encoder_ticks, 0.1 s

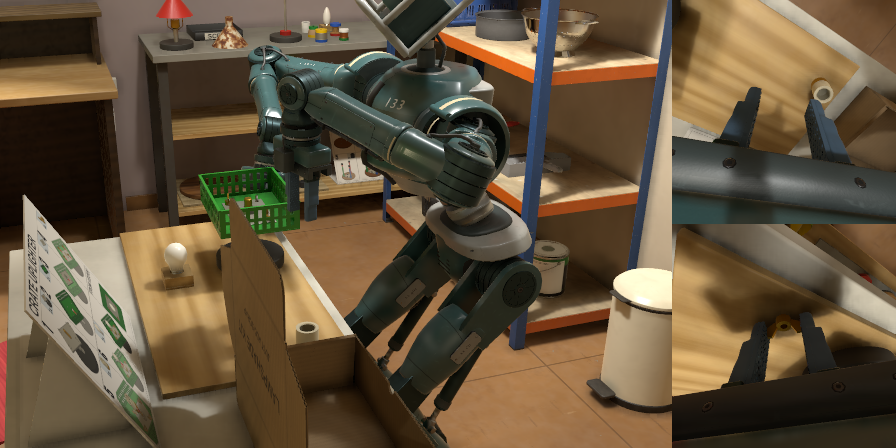R joints 98 56 -114 137 -115 60 -136, 354 -147 772, 26 23 -94, -68 73 -1, 31. L joints 110 62 -85 114 -72 106 -109, 382 270 971, 0 -1 -100, -27 96 -1, 44. Torso joints 256. Base. Camera 783 1568 1522, -31 -87 -39, -94 34 0
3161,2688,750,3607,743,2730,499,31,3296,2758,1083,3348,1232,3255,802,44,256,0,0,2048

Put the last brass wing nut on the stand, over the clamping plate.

3182,2685,745,3609,760,2730,499,22,3298,2758,1084,3347,1233,3257,802,44,255,0,0,2048
